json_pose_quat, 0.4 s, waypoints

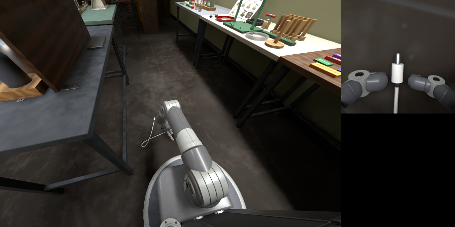R 669 10 17, 10 -36 -93, -97 -25 -1, 28, tips 0 -27 158, 30 123 159, 0 24 160, -30 124 158. Base. Camera 15 142 1109, 62 -12 -77, -19 -98 0
{"arm": {"position": [0.669, 0.010, 0.017], "rotation": [0.113, 0.775, -0.603, 0.151], "gripper": 0.028, "thumb": [0.000, -0.027, 0.158], "index": [0.030, 0.123, 0.159], "middle": [0.000, 0.024, 0.160], "ring": [-0.030, 0.124, 0.158]}, "base": [0.000, 0.000, 0.000]}

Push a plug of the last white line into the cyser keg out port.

{"arm": {"position": [0.669, 0.007, 0.005], "rotation": [0.113, 0.775, -0.604, 0.151], "index": [0.030, 0.125, 0.158], "middle": [0.000, 0.025, 0.160], "ring": [-0.030, 0.125, 0.157]}}
